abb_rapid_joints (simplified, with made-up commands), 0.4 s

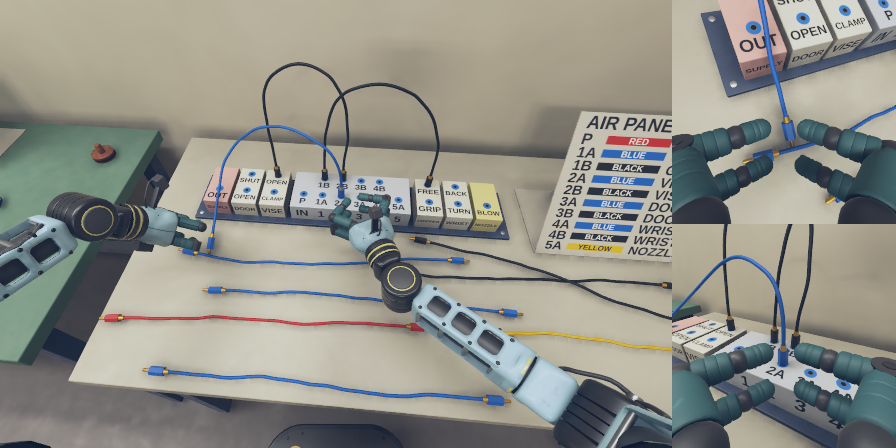R joints 13 22 -50 91 111 26 4, 568 -32 109, 94 34 -8, 35 -94 4, 15, tips 19 -16 109, 19 16 109, -19 16 109, -19 -16 109. L joints 24 65 -43 98 75 -44 86, 520 299 67, 45 -35 -82, -43 -89 15, 19, tips 19 18 109, 19 -18 109, -19 -17 109, -19 17 109. Torso joints 753. Base. Head 0 54. Camera 126 2 643, 58 0 -81, 0 -100 0
T_ROB_R: MoveAbsJ [13.1,22.0,-50.5,91.0,110.8,26.4,3.5], v10, fine, tool0;
T_ROB_R: g_MoveTo 15.1;
T_ROB_R: Set_thumb [18.6,-15.6,109.1];
T_ROB_R: Set_index [18.6,15.7,109.2];
T_ROB_R: Set_middle [-18.6,16.1,109.0];
T_ROB_R: Set_ring [-18.6,-16.1,109.2];
T_ROB_L: MoveAbsJ [23.6,65.2,-43.2,98.0,75.5,-43.6,85.9], v10, fine, tool0;
T_ROB_L: g_MoveTo 19.0;
T_ROB_L: Set_thumb [18.6,17.5,108.9];
T_ROB_L: Set_index [18.6,-17.7,109.4];
T_ROB_L: Set_middle [-18.6,-17.2,109.4];
T_ROB_L: Set_ring [-18.6,17.3,109.3];
Set_torso [753.3];
Set_base [0.0,0.0,0.0];
Set_head [0.0,54.4];

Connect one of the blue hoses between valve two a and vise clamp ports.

T_ROB_R: MoveAbsJ [13.1,22.0,-50.5,91.0,110.7,26.4,3.7], v10, fine, tool0;
T_ROB_R: g_MoveTo 15.3;
T_ROB_R: Set_thumb [18.6,-15.4,109.0];
T_ROB_R: Set_index [18.6,15.6,109.3];
T_ROB_R: Set_middle [-18.6,16.0,109.1];
T_ROB_R: Set_ring [-18.6,-16.0,109.3];
T_ROB_L: MoveAbsJ [30.0,55.2,-47.8,100.0,45.8,-58.4,120.3], v100, fine, tool0;
T_ROB_L: g_MoveTo 19.4;
T_ROB_L: Set_thumb [18.6,18.2,108.9];
T_ROB_L: Set_index [18.6,-17.7,109.5];
T_ROB_L: Set_middle [-18.6,-16.4,109.1];
T_ROB_L: Set_ring [-18.6,16.5,109.2];
Set_base [-0.1,-0.1,0.0];
